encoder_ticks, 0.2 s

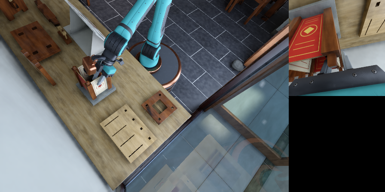R joints -40 -9 111 -15 44 25, 565 374 180, 54 22 -81, -38 92 0, 28. Camera 561 812 919, -25 -35 -90, -93 34 12
1590,1950,3309,1877,2553,2337,28

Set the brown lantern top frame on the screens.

1588,1945,3296,1881,2571,2333,28
